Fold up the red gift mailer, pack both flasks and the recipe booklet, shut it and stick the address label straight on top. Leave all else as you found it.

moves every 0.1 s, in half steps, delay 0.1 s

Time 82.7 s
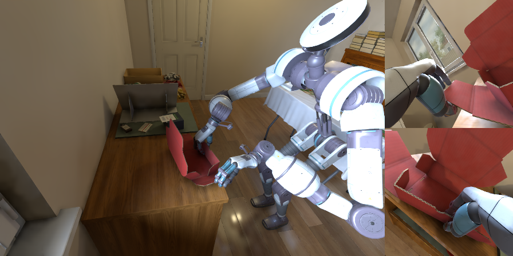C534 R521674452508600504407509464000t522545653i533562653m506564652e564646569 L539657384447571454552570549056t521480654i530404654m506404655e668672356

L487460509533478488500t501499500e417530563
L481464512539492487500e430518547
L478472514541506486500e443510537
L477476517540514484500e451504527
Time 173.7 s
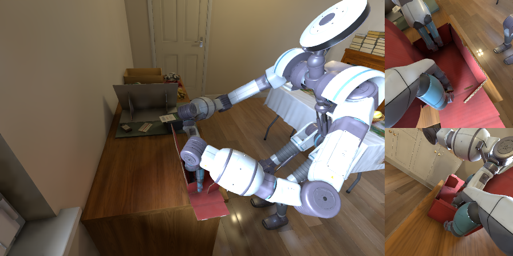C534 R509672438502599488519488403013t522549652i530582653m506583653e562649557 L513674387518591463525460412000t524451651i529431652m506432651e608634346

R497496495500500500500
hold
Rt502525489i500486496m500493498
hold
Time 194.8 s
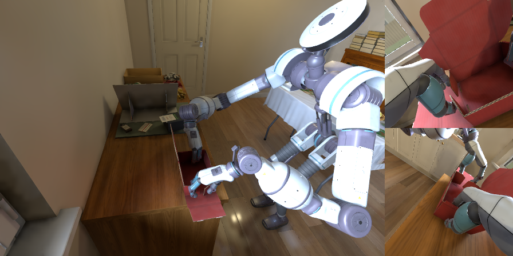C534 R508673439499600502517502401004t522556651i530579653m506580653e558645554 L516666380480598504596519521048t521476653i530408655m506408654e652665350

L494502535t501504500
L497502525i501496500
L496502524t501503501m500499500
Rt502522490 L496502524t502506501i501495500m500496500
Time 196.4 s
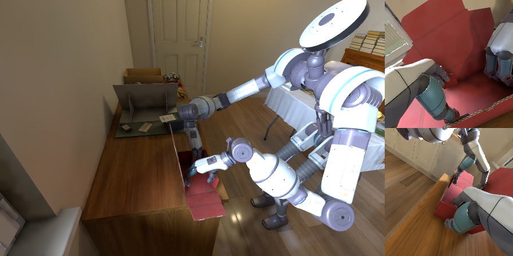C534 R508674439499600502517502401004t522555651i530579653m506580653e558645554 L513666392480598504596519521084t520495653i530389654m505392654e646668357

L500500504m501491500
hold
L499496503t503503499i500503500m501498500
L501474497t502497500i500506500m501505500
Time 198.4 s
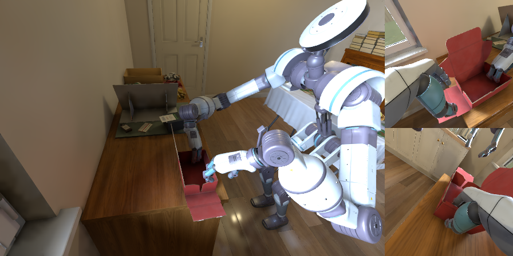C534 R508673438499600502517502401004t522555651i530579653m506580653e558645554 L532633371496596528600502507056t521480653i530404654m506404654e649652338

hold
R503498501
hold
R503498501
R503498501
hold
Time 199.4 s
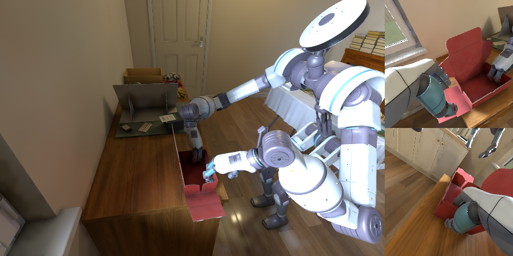C534 R509674439500600502517502401004t522555651i530579653m506580653e558646555 L532636366495594535600503507056t522480653i530404654m506404654e654654339

R501502497 L501564383546500509500
L500570396546500509500e519538533
Rt501521490m501491496 L501580412543498508500
L501596445540498507500
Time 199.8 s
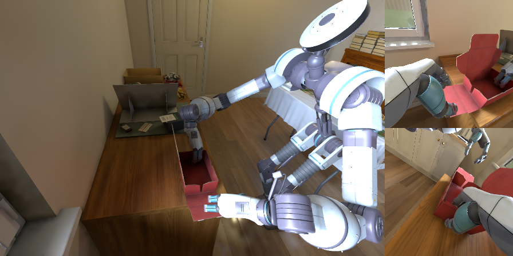C534 R509674438499600502517502401004t522555651i530579653m506580653e558646555 L532648345490577563599507508056t522480653i530404654m506404654e659662345

L501604471538498507500
L501608497534500505500
L500598514529500505500
L494568542518500503500
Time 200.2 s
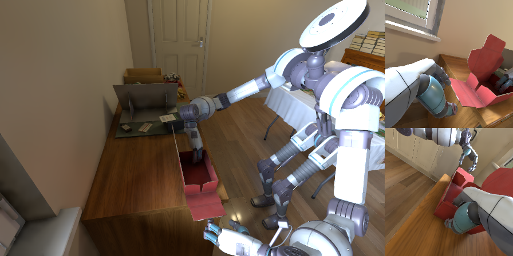C534 R509674439499600502517502401004t522555651i530579653m506580653e558646555 L532668340486557581599510510056t522480653i530404654m506404654e659670355

L488534567
L487498572490500499500
L489474564480500498500
L491448549467504500500e502490485
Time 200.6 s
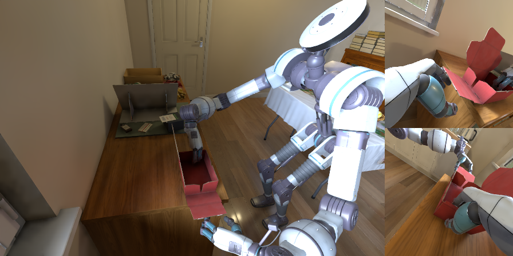C534 R509674439500600502517502401004t522555651i530579653m506580653e558646555 L530673352486556582599510510056t522480653i530404654m506404654e660674361

L491432539456508502500
L489424538451516505500
L487428544453522509500
L485438547455528512500
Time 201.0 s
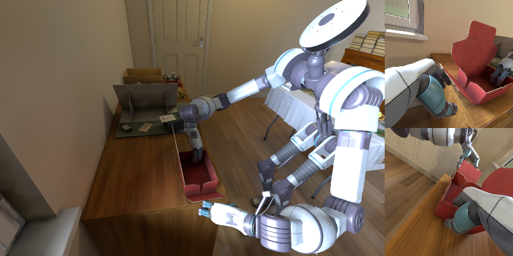C534 R509674439500600502517502401004t522555651i530579653m506580653e558646555 L528661360490577563599513499056t522480653i530404654m506404654e657668353

L486450552458532512500
L482460554463536512500
L481468555465538513500
L480478553469542510500
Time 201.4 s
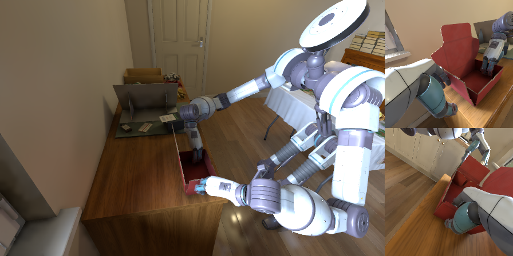C534 R509674439500600502517502401004t522555651i530579653m506580653e558646555 L525652370495592539594517472056t522480653i530404654m506404654e649661347

L480486551469546508500
L480488543470550509500e437468495
L482488535473552510500i500499501e438470499
L484486531474556512500
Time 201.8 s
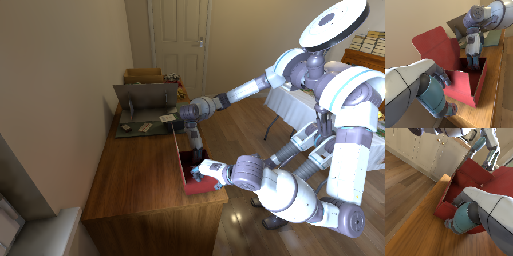C534 R509674439500600502517502401004t522555651i530578653m506580653e558646555 L521649378497598519579513440055t522480653i529406654m506404654e636654345

L484488527474558512500i501496501
L483494522480560513500i501495501
L485502517487560513500i501494500
L488512515494558513500i501494500
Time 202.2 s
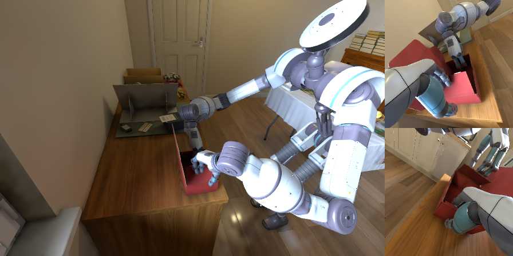C534 R509674439499600502517502401004t522555651i530578653m506580653e558646555 L518647383493600504546507412054t522480653i530407655m506404654e626647344

L490520514500550512500i501494500
L492534517505530508500
L494546520509512504500
L496550519511502495500
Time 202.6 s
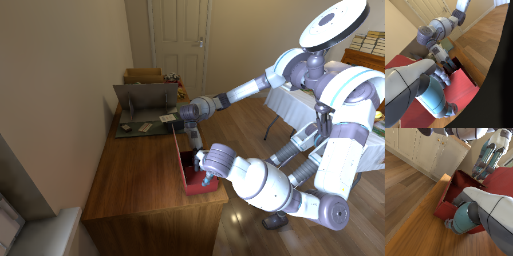C534 R509674439499600502517502401004t522555651i530578653m506580653e558646555 L515652386486599507518510402056t522480653i530403655m506404654e623649347

L495546510511500488500
L496544500512498485500i500499500
L498542497512498485500
L501528497i499502500
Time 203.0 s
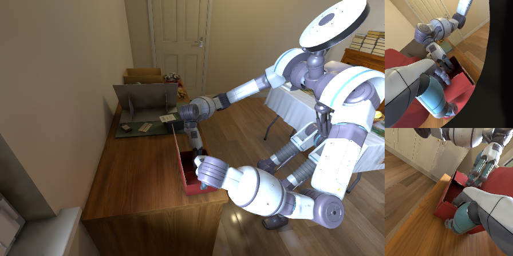C534 R509674439499600502517502401004t522555651i530578653m506580653e558646555 L515661388494598516519517403057t522480653i531401655m506404654e622651351

L499512498502500496500i499503500
Lm500500501
L500502500
hold
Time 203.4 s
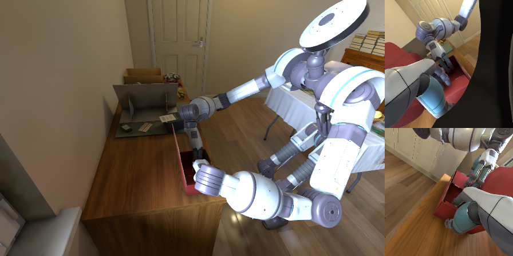C534 R509674439499600502517502401004t522555651i530578653m506580653e558646555 L515663388497598519520519404056t522480653i530403655m506403654e622651351

hold
L497510502499498498500t500497500i500504500
L496520505500498496500i500503500m500501500
L497524502t500494499i500504499m500503499
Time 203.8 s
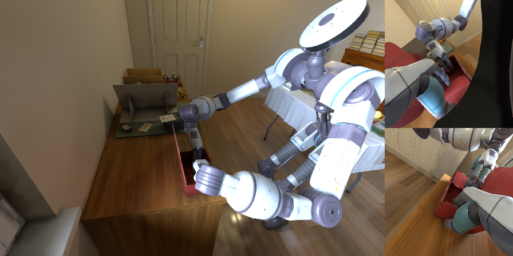C534 R509674439499600502517502401004t521555651i530578653m506580653e558646555 L515664388497598519521519404054t522479653i530405655m506403655e622652352

L499520498
L501518494t500495500i500503500m500503500
L502518492t500497500i500503500m500503500
L500518493497500499500t500497500
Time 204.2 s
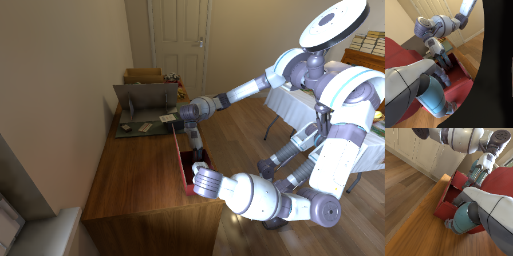C534 R509674439499600502517502401004t521555651i530578653m506580653e558646555 L515668388498598519521519404047t522474653i530408654m506406654e623653352

L500518493494500499500t500497500i500503500m500503500
L500516496493500500500t500497500i500503500
Rt501516494i500489497m500494498 L501512494492500498500t500497500i500503500m500502500
Rt500506498i500496499m500498499 L501510494490500499500t500497500i500504500m500502500
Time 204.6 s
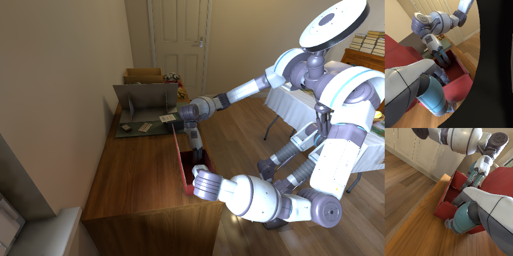C534 R509674439499600502517502401004t522555651i530578653m506580653e558646555 L515671387499599516521515403041t522471653i530410654m506409654e623653351

Rt500499500i500501500m500501500 L501508494489500498500m500503500
L500508496489500498500t500498500i500504500m500503500
Rt500499500i500501500 L500504496490500499500t500496499i500505499m500503499
Rm500501500 L501504497490500499500t500495499i500505499m500503499
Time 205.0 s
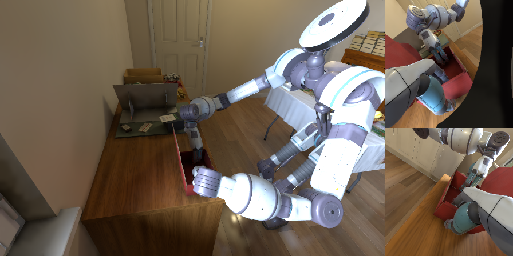C534 R509674439499600502517502401008t521553652i530580653m506581653e558646555 L515673385500600508521508403035t522468653i530413655m506412654e622651350

R500494500t500498500i500503500m500503500 L501502497490500499500t500495499i500505499m500503500
R503456498495500503500t500489500i500508500m500508500 L501500497489500498500t500495499i500505499m500503500
R507414496492498505500t500482501i500512501m500511501 L500500496488500496500t500495499i500505499m500503500
R510390494488500508500t500482501i500511501m500509501 L501500497492500498500t500495499i500506499m500503499
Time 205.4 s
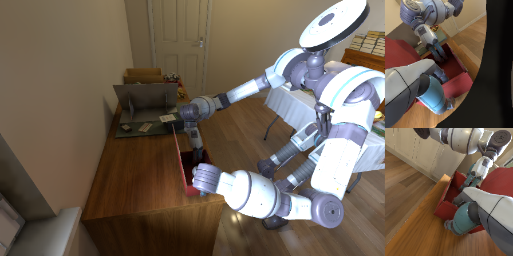C534 R510668438498600500517500401019t521547652i530586654m506587653e557644555 L515673385502600501522501402027t522463652i530417654m506415654e621650350

R513396491487506506500t500488501i500504501m500503501 Lt500493499m500503500
R519426488486518504500i500499500m500498500 Lt500491498i500506499
R523458483487530501500i500496500 Lt501490498i500507499m500503500
R530482481483542499500t500499500m500497500 Lt501489497i500508498m500504499
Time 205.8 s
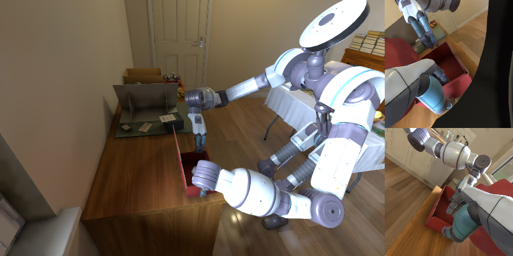C534 R513650436494599491510492401039t521532653i530592655m506592654e557643558 L515673384502600499522498402025t522463652i530418654m506417654e621650349

R535486477480552498500t500499500i500497500m500497500 Lt501488497i500509498m500505499
R542492473477560501500i500497500m500497500 Lt501487497i500509498
R545492466476566503500i500497500m500497500 Lt501485496i500509498m500505499
R546498457474566507500i500497500m500497500 Lt501484496i500510498
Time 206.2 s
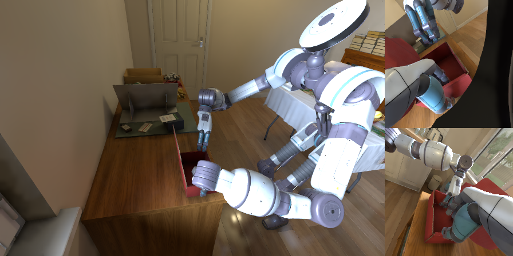C534 R520647431489597481472478406036t521531653i530588655m506588654e567654560 L515673384502600499522498402023t522462652i530420654m506418654e621650349

R544504446474566512500e567580445 Lt502483495i500511497m500505498
R539514435477562517500e564576429 Lt502482495i499512497m500506498
R535518428481556522500i500499500e546556423 Lt502481494i499513497m500507498
R532526420483554525500e531540419
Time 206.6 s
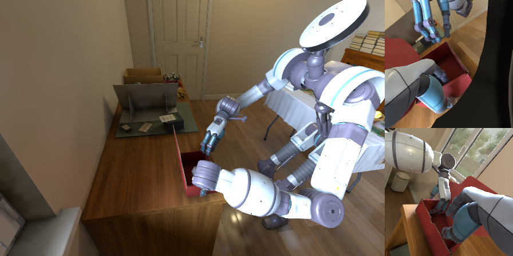C534 R527648419471592473438461432034t521531653i530586655m506586654e579668547 L516673384502600499522498402022t522462652i530420654m506419654e621650349

R530530417484554527500e517526411 Lt502479493i500513496
R531532411484554527500e509514395 L500502500
R533534403483558530500e504506372 Lt502476493i500514496m500507498
R532532401483558530500e522508353
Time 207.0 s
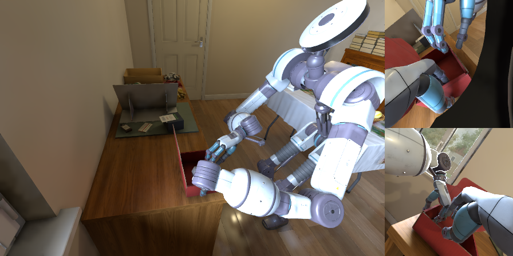C534 R532653403447582478426443464034t521531653i530585655m506586654e581672526 L516673384502600499522498402018t522460652i530422654m506421654e621649349

R524522433488540522500e527510393 Lt503478492i500515495m500507497
R512510471e516506452 Lt503478492i500516495m501508497
hold
Lt502483494i499515495m500506499
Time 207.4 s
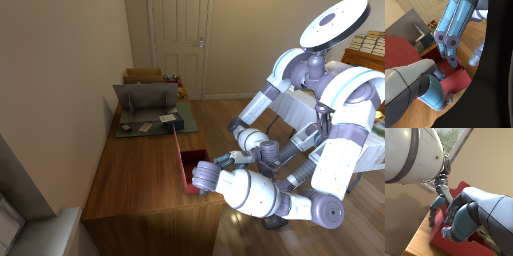C534 R536657392433573486428432486034t521531653i530585655m506585654e585673513 L516673384502600499522498402004t523451650i530427653m506426652e621650349

Lt502482493m500507498
Lt502481493i499516495
Lt503480492i500517494m500508497
R501502497 L502500499
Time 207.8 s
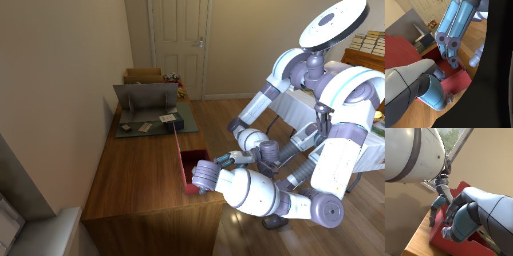C534 R536657392433573486428432486034t521531653i530585655m506585654e585673513 L516673384502600499522498402004t522451651i529428653m506426653e621650349

Lt503478491m501508497
hold
hold
R498514501500502500500 Lt502484494i499513495m500506497
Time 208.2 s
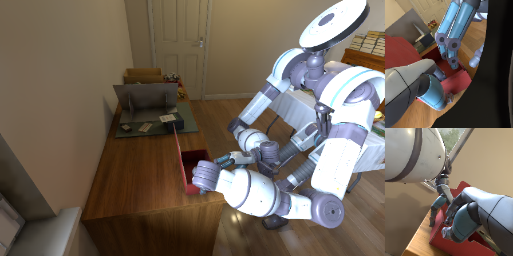C534 R536657392433573486428432486034t521531653i530585655m506585654e585673513 L516673384502600499522498402004t523451651i530428654m506427653e622650349

R496528500500504500500 Lt501488496i499511496m500505498
R497534499 Lt501491497i499509497m500504498
R499528498 Lt501492498i500507498m500503499
R500524500 Lt501494498i500506498
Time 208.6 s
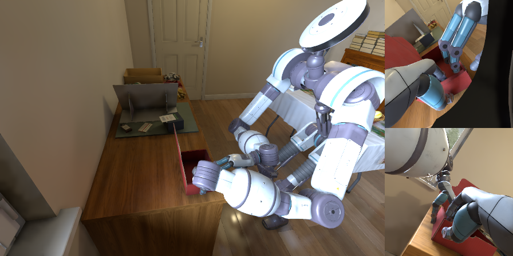C534 R535662392433573487428432487034t521531653i530586655m506585654e587675513 L516673384502600498522498402005t522452651i530428654m506427653e622650349

R500528500e502500506 Lm500502499
R497526499 Lt501494498i500506498m500503499
R493522500503500498500i500494499 Lt501494499i500505499
R493520500i500491499 Lt501495499
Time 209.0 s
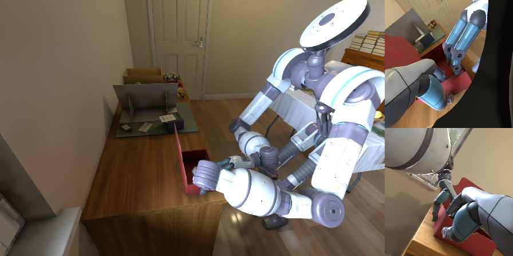C534 R536663392432572486429430488037t521531653i530591655m506585654e587675514 L516673384502600498522498402006t522453651i530428654m506427653e622650349

Ri500490499 Lm500502500
Ri501489499
Ri501488499 Lm500503499
Ri500486498
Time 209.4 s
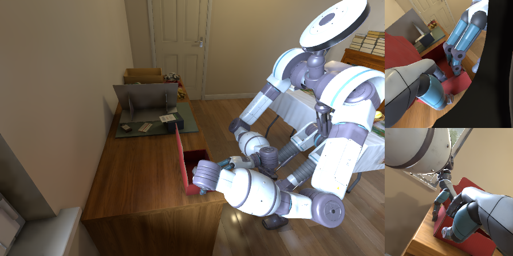C534 R536664392431571486430430487037t521531653i530591655m506585654e587675514 L516673384502600498522498402006t522454652i530428654m506427654e622650349

Ri500485498
R493516500i500485498
R494502499i500484497
R496486498i500484497
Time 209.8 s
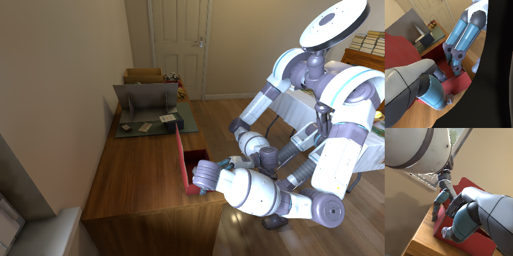C534 R536663392431571486430430488036t521531653i530589655m506585654e587675514 L516673384502600498522498402006t522454652i530428654m506427654e622650349

R499472498i499485497
R503464498e488490489
R504472500i500499500
Ri500509502
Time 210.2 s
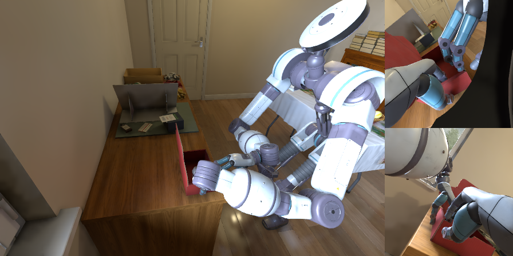C534 R536657392433573487428431487028t521531653i530574652m506586654e586673512 L516673384502600498522498402006t522454652i530428654m506427654e622649349

Ri500511502
R498500501
hold
hold
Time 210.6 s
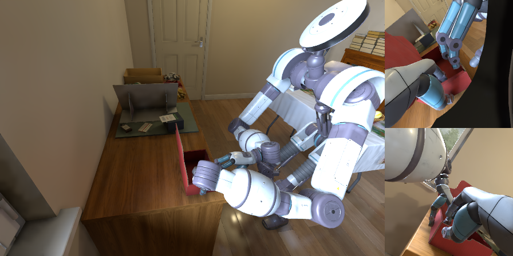C534 R536657392433573487428432486033t521531653i530584654m506585654e586673512 L516673384502600498522498402006t522454652i530428654m506427654e622649349

R498500501
R498500504
hold
R500500500
hold
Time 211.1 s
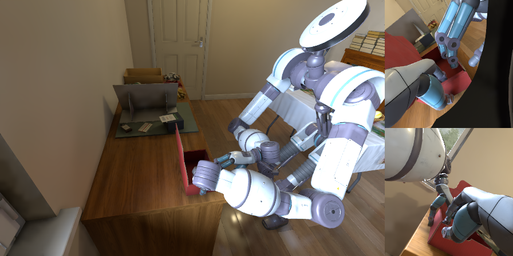C534 R536657392433573487428432486034t521531653i530585654m506585654e586673512 L516673384502600498522498402006t522454652i530428654m506427654e622649349

hold
R493494552501498497500e493502549
R485488602501498494500e489504595
R477488631502500492500e491502620
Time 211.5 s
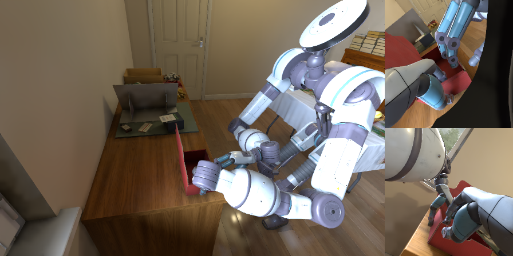C534 R535656398434574487428433486034t521531653i530585654m506585654e584674521 L516673384502600499522498402006t522454652i530428654m506427654e622649349

R476492629501500490500e496496616
R474498623501500490500e498492615
R473504617502500489500e501488613
R473506614502502489500e504482611
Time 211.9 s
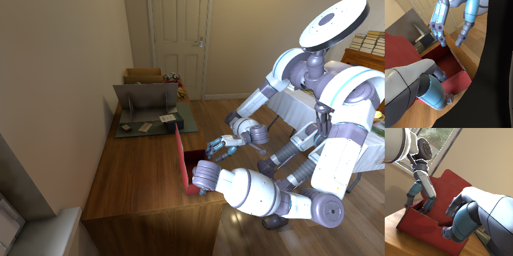C534 R530655424439578487423438485034t521531653i530585654m506585654e584673545 L516673384502600499522498402006t522454652i530428654m506427654e622650349

R472506605502502489500e506478603 Lt502495499
R482506568
R493502526
hold
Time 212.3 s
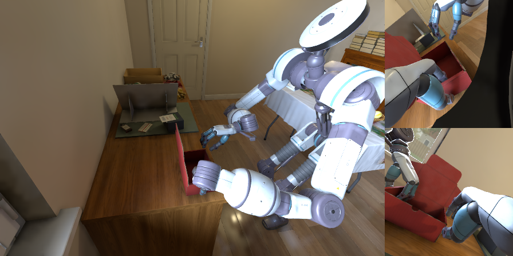C534 R526656441444582488420442485034t521531653i530585654m506585654e585669560 L516673384502600498522498402006t523454652i530428654m506427654e622650349

R501500497
hold
hold
R493514500500498500500
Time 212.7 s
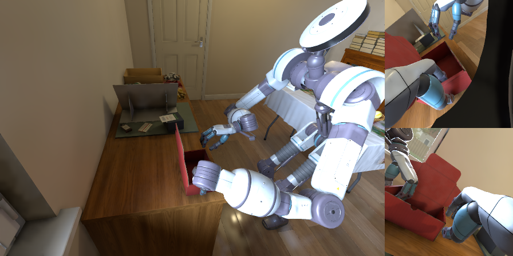C534 R526656441443582489420442485034t521531653i530585654m506585654e585670559 L516673384502600498522498402006t523454652i530428654m506428654e622649349

R487526501
R488532503502498499500
R494526502500498500500
R500524500
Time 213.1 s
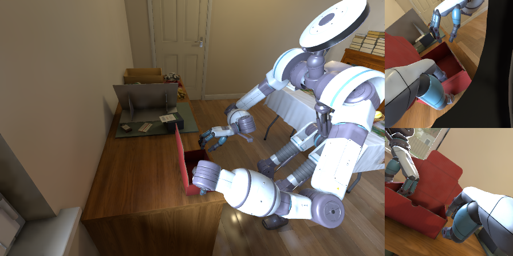C534 R524660441444582488420443483034t521531653i530585655m506585654e586670562 L516673384502600498522498402006t523454652i530428654m506428654e622649349

R500530500e505502508
R497528499
hold
Ri501493500
